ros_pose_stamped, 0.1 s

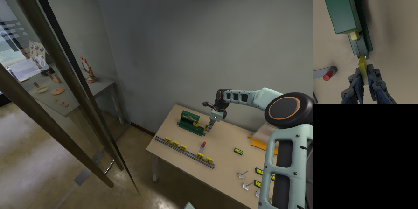R 573 290 899, 0 -1 -100, 96 29 0, 9. Base. Camera -23 194 1575, 50 52 -69, 72 -70 0
pose: {position: {x: 0.5727, y: 0.2898, z: 0.8993}, orientation: {x: 0.595, y: 0.804, z: -0.003, w: 0.003}}
gripper: {position: 0.0086}
base: {forward: 0.0000, left: 0.0000, turn_left: 0.000}

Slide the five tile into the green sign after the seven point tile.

pose: {position: {x: 0.5682, y: 0.3053, z: 0.8973}, orientation: {x: 0.594, y: 0.804, z: -0.003, w: 0.003}}
gripper: {position: 0.0000}
base: {forward: -0.0001, left: -0.0001, turn_left: 0.000}
